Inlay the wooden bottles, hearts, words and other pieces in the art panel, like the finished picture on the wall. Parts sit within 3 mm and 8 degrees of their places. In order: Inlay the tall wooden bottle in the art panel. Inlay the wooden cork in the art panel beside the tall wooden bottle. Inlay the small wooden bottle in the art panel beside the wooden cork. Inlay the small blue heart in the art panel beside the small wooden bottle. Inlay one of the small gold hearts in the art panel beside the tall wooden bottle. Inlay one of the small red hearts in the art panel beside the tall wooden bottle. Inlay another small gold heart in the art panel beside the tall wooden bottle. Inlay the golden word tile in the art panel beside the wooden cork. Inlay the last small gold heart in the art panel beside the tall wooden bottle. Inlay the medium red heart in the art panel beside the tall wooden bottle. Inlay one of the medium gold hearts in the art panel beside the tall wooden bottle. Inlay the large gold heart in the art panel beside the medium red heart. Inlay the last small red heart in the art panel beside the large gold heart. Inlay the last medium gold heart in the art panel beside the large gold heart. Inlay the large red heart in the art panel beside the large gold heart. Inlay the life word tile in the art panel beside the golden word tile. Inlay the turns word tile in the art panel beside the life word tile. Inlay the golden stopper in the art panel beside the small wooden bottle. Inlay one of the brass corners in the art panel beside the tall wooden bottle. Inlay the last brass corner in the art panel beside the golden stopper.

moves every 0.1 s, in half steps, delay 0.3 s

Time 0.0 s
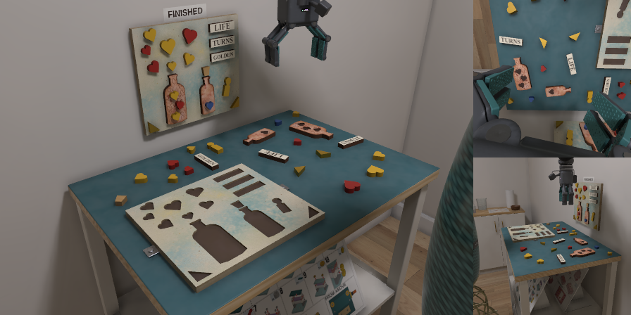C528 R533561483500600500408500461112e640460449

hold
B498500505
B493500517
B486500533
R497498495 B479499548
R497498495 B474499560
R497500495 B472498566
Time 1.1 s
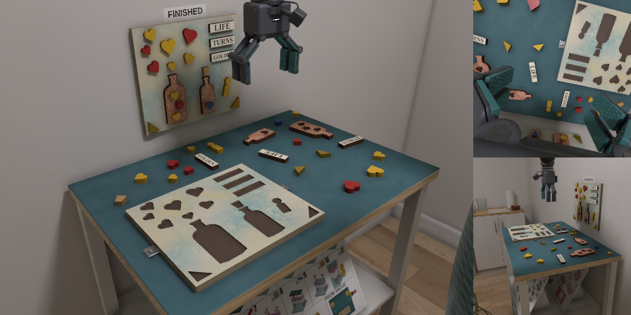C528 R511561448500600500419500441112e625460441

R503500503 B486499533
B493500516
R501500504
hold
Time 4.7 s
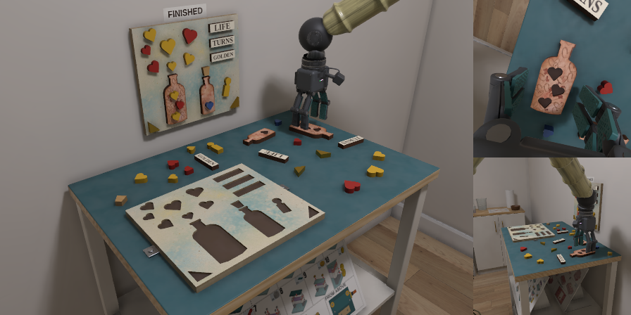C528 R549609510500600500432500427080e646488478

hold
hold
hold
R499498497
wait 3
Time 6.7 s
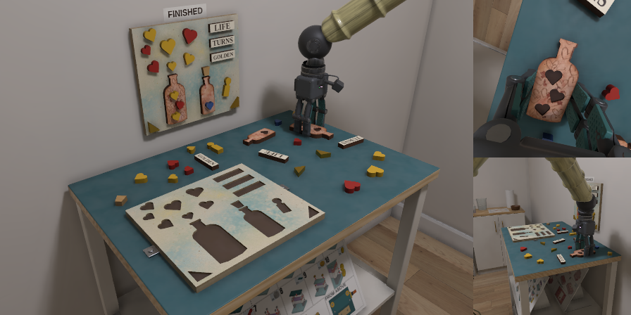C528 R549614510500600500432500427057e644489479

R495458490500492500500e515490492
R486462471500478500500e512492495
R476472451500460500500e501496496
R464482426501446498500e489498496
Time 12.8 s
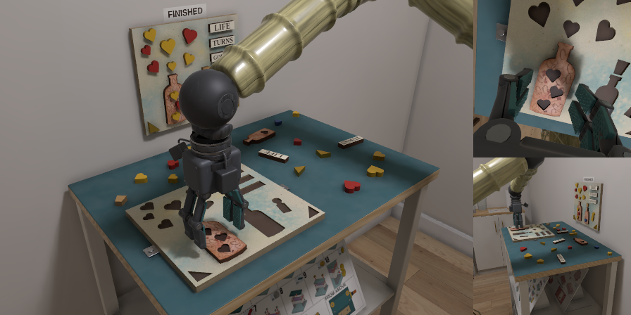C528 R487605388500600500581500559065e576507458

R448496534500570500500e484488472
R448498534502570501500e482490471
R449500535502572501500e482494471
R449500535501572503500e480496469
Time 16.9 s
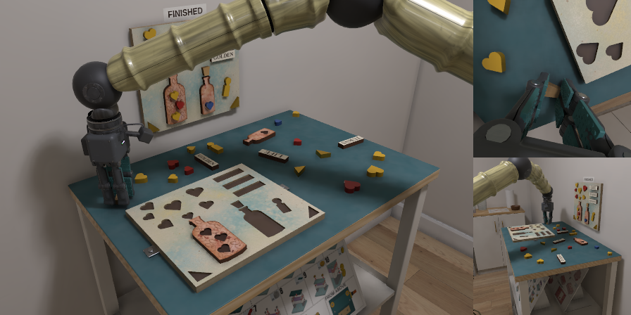C528 R436612422500600499494499400021e550518431

R554472494500474500500
R580482491501472498500
R597488490499472497500e567442546
R607494487498470499500e574446552
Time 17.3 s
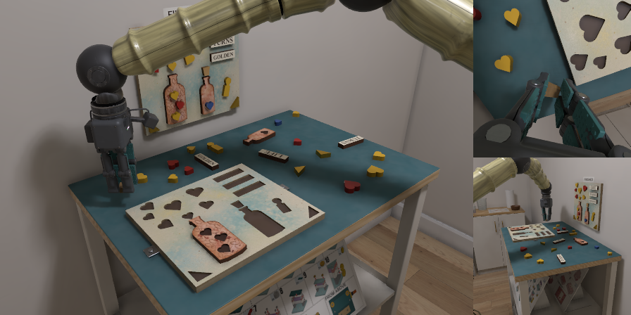C528 R441604421500600500503500400021e554512432

R607498487498470499500e572452545
R607500487499470497500e569456540
R607500487499470497500e570462538
R606500489501470498500e568466538
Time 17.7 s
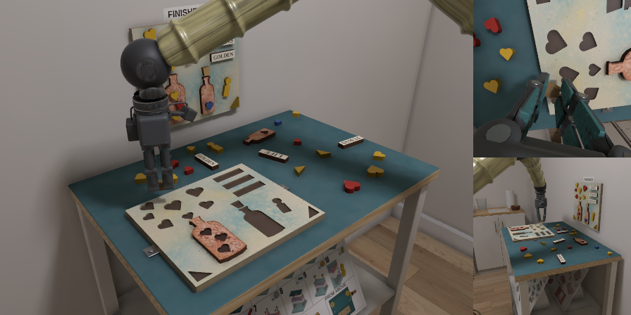C528 R462602419499600500526501403021e569498441

R602502488501470498500
R587506489499470497500
R566510491499472497500
R539516495499480497500
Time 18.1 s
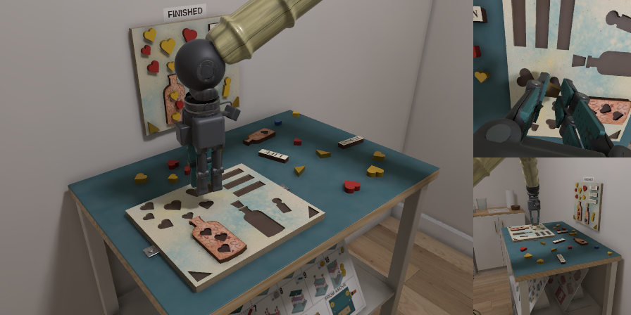C528 R486602416499600500547501412021e585489449

R517520499501488498500
R504518499
R501512498
R500506500
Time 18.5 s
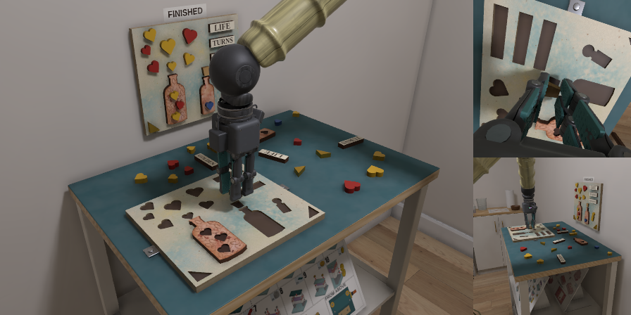C528 R498605415500600500562500422021e594486455

R500502500
hold
hold
R500506500
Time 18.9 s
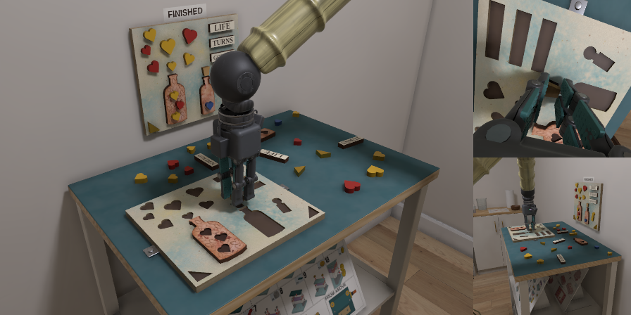C528 R498607414500600500563500422021e593487455

R500512500
R498512499e496512507
R498510499e497512510
R500512500e497506503
R500512500e496502501
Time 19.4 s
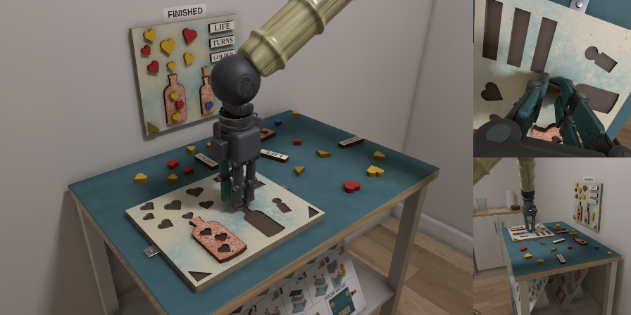C528 R498609414500600500563500422021e592487455

Re497502501
hold
hold
R500512500
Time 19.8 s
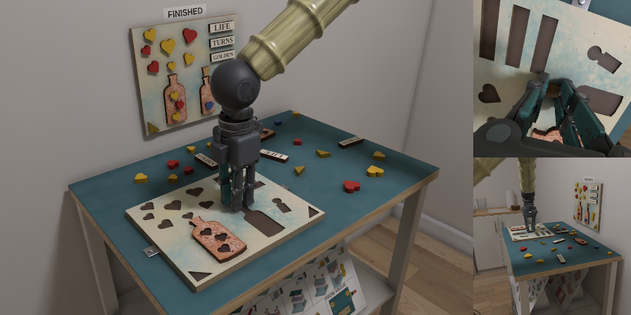C528 R498610415500600500563500422021e591489456

R500516500
R501518498
R501522498
hold
hold
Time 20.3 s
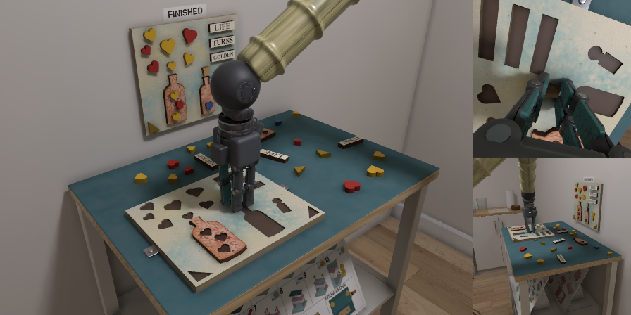C528 R498611415500600500563500422021e591489456

R500516500
R500508500
R500504500
R501498498
hold
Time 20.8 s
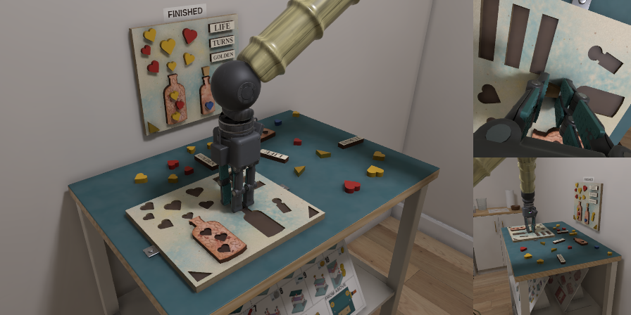C528 R498611415500600501563501422021e591489455

hold
R501500498
R501504498498498499511
hold
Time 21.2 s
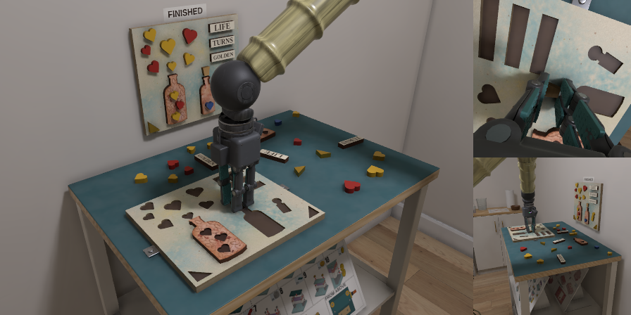C528 R498611415500600501563501422021e591489455

hold
hold
R500500500
R500492500
R500480500
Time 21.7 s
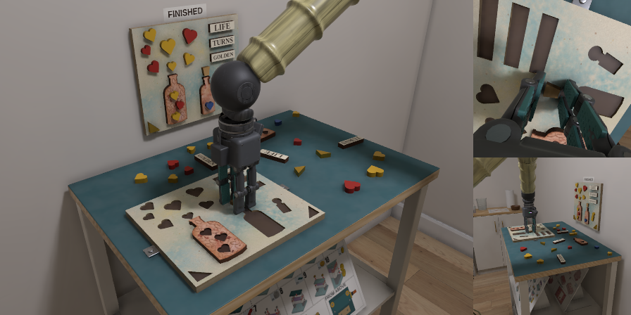C528 R498611414500600500563500423032e591489456

R501472503
R503472511500498500532
R505478531
R508484555500498500500
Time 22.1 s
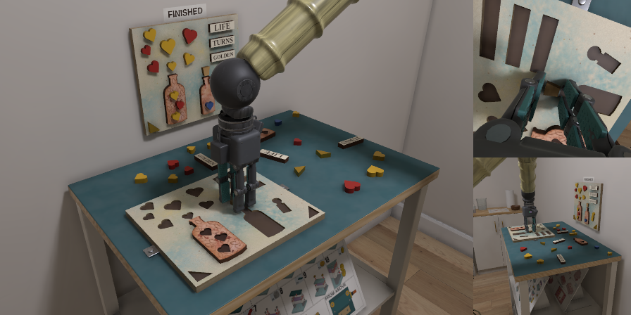C528 R498609415500600500563500423032e592489456

R515490580e539514543
R518494598500498500500e547520552
R517498606500496500500e547520550
R518498604e545520545
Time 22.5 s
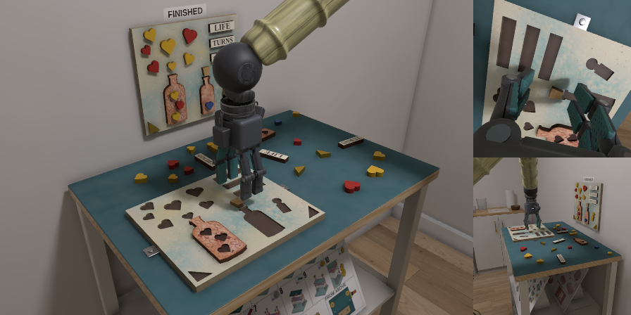C528 R499604421500600500565500424065e597488459

R518500604503498499500e543522543
R518500604503498499500
R518502604500496500500
R518500604
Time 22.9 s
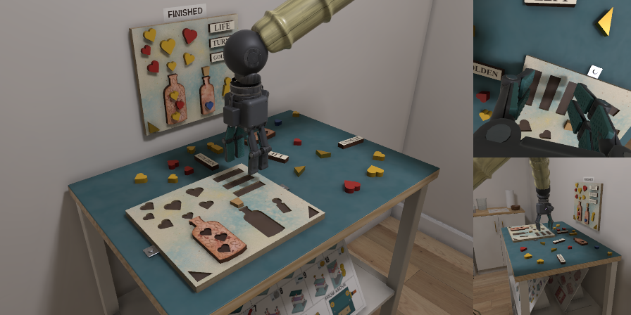C528 R503603444500600499566500425065e608492470

R519500607e537526535
R519500607503498499500e534528533
R518502604
R517502600502496501500
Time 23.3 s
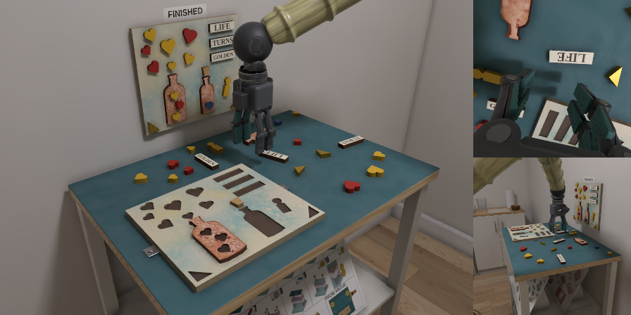C528 R507603467500600499568499427065e617497479

R514506584
R511510564500498500500
R506516535500498500500e504520514
R502516515502498501500e501516509
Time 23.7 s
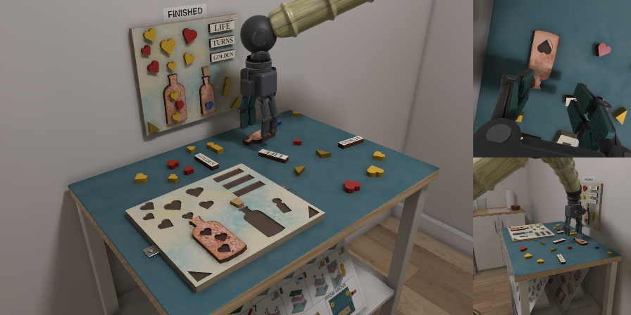C528 R512604490500600500569500428065e624503485

R501514504
R500512500
hold
R499502497
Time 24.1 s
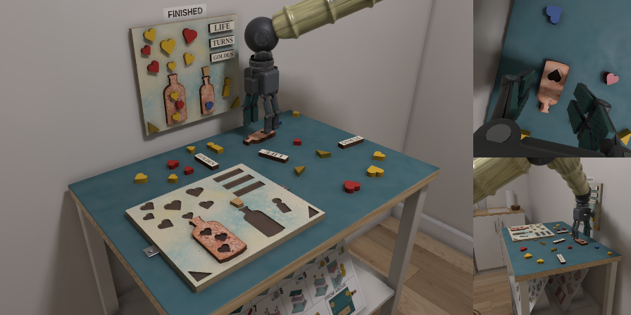C528 R513607500500600499571500429065e626508488

hold
hold
hold
hold
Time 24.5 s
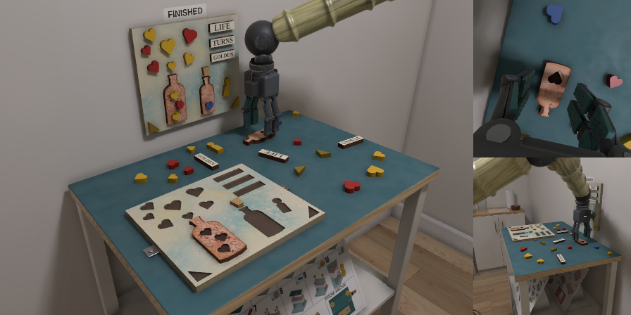C528 R513609500500600500571500429065e626508488

R501510498500500500494
R499522497
R499524497
R501516498
R500506500
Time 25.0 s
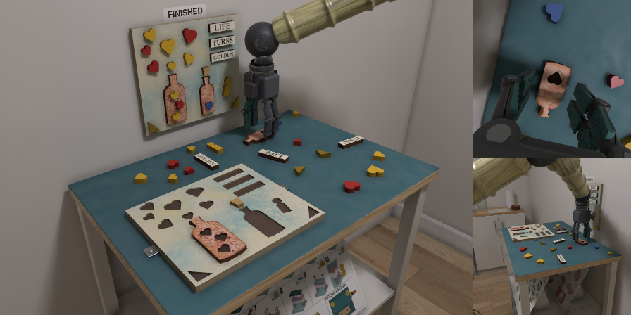C528 R514610500500600500571500429059e625508489

R500502500500500500477
hold
hold
R500500500
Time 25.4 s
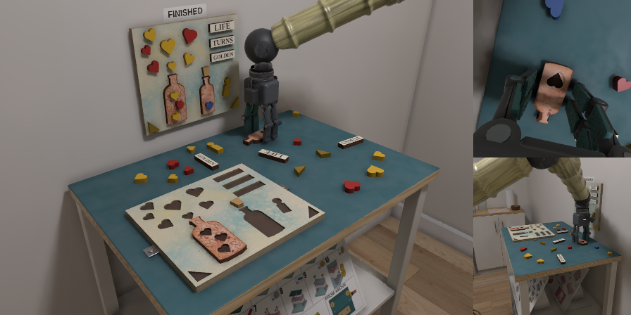C528 R513613500500600500571500429055e624510489

R500498500
R500490500
R501478498
R499464496500502500500
R498458487500508500500e507482492
